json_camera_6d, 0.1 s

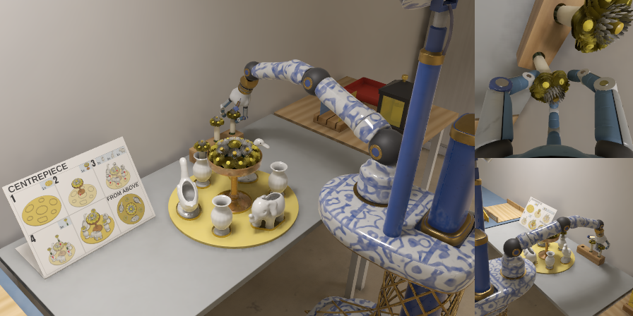R -22 -181 2135, -34 61 72, -66 -70 28, 50, tips 0 -33 147, 29 17 146, -28 16 147. Base. Camera 1130, 1 -85 -53
{"arm": {"position": [-0.022, -0.181, 2.135], "rotation": [-0.672, 0.376, -0.638, -0.660, -0.696, 0.284], "gripper": 0.050, "thumb": [0.000, -0.033, 0.147], "index": [0.029, 0.017, 0.146], "middle": [-0.028, 0.016, 0.147]}, "base": [0.000, 0.000, 0.000]}

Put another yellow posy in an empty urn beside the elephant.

{"arm": {"position": [-0.022, -0.185, 2.133], "rotation": [-0.673, 0.375, -0.637, -0.659, -0.696, 0.286], "gripper": 0.034, "thumb": [0.000, -0.031, 0.146], "index": [0.027, 0.016, 0.146], "middle": [-0.026, 0.015, 0.146]}, "base": [0.000, 0.000, 0.000]}
